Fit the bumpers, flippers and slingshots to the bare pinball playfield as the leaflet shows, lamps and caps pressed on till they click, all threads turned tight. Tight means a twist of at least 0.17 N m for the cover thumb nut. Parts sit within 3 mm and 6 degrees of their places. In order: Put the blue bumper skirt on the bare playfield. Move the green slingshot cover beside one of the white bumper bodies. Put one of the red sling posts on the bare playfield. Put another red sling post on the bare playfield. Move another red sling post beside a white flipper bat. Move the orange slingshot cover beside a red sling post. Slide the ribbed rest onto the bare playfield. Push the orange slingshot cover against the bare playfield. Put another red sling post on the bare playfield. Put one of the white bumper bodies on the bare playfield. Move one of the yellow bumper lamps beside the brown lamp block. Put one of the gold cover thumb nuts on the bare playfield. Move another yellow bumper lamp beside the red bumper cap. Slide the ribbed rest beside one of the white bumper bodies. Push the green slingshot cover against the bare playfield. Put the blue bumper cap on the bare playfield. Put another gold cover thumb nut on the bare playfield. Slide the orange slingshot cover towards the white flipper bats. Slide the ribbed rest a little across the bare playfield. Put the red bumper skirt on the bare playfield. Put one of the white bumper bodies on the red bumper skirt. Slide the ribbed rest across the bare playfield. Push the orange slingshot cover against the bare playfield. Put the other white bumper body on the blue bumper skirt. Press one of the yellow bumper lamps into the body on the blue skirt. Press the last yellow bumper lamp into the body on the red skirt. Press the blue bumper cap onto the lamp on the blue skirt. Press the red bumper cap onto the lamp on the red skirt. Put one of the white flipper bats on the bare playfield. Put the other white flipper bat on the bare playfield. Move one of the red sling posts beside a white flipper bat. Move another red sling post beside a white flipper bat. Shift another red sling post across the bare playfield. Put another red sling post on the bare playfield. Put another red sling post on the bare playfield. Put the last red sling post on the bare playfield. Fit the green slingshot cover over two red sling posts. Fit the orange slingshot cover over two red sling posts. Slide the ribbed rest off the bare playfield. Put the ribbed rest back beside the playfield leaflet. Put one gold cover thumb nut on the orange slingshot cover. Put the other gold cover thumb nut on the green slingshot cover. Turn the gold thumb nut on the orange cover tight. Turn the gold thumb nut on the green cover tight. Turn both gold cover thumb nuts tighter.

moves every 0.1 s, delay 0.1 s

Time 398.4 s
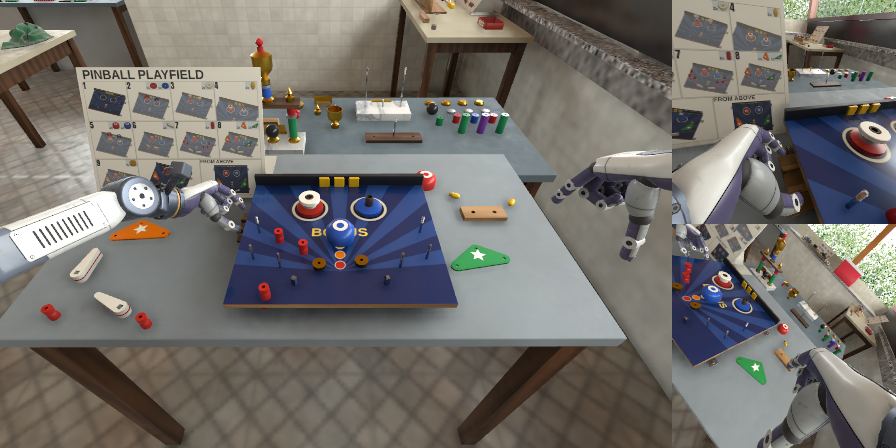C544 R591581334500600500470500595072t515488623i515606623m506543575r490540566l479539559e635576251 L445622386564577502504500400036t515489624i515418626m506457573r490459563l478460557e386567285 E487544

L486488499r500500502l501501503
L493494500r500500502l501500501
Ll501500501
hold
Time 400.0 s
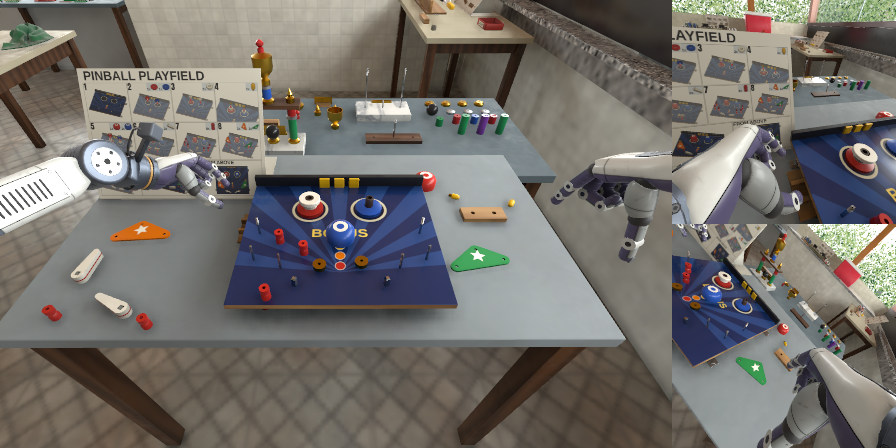C544 R591582334500600500470500595072t515488623i515606623m506543575r490540566l479539559e635576251 L442605386564577502504500400035t515488624i515419625m506456574r490460566l479461560e383559284 E487544

L500496500
hold
hold
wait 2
B501504495
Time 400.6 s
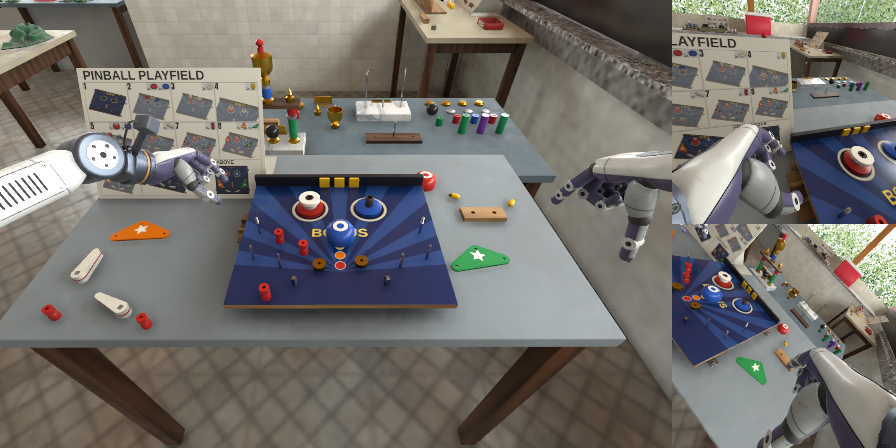C544 R591582334500600500470500595072t515488623i515606623m506543575r490540566l479539559e635576251 L442604386564577502504500400035t515488624i515419625m506456574r490460566l479461560e383558283 E487544

B503514484
B506528469
B508541456
B509552444
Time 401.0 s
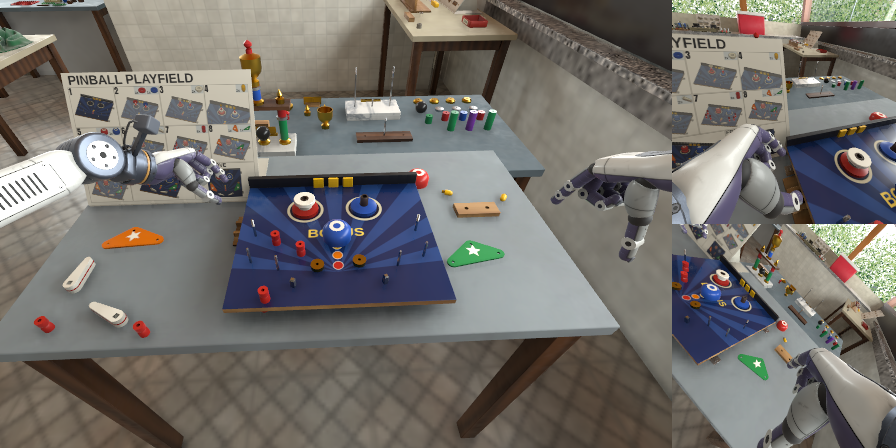C544 R591582334499600500470500595072t515488623i515606623m506543575r490540566l479539559e637576254 L441604386564577502504500400035t515488624i515419625m506456574r490460566l479461560e384558281 E487544

B508560437
B507565432
B504565431
B500562434
